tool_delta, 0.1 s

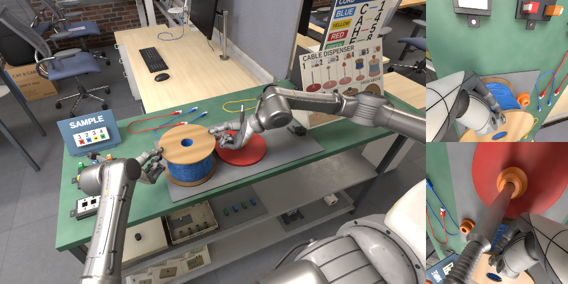R -22 552 622, -100 0 8, 0 100 0, 0, tips 17 43 132, 18 59 133, 7 49 68, -11 46 60. L -187 553 537, 51 0 86, 0 -100 0, 0, tips 17 -42 133, 18 -58 135, 7 -48 68, -11 -46 60. Base. Camera 1526, -2 69 73, 100 3 0

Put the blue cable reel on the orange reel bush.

R499493500500500500500t504527487i505476488m500500500r500499500 L501507500500500500500t503472487i506531482m500501500r500501500
